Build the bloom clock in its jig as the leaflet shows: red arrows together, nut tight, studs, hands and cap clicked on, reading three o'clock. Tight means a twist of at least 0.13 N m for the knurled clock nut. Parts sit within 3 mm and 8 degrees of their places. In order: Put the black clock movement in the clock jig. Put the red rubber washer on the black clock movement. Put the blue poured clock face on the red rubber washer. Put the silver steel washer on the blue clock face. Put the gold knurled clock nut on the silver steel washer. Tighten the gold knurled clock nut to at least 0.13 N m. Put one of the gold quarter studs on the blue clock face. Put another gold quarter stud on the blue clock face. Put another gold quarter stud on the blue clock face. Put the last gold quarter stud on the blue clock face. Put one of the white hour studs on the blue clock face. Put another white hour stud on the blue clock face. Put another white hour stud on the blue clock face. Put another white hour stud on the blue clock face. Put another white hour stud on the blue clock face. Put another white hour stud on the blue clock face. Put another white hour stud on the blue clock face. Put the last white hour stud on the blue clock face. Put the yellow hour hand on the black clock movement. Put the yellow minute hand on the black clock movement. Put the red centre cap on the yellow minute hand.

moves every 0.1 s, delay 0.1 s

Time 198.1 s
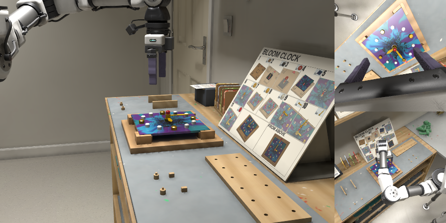C515 R492549495500600500520500598110e406494520

hold
hold
hold
hold
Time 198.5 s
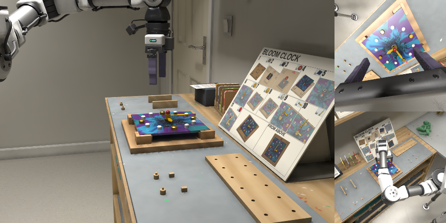C515 R492549495500600500519500598110e406494520

hold
hold
hold
hold
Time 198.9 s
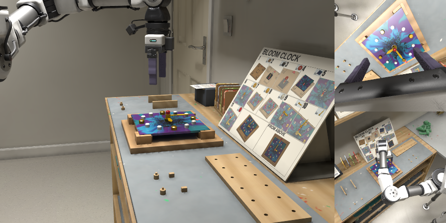C515 R492549495500600500519500598110e406494520

done
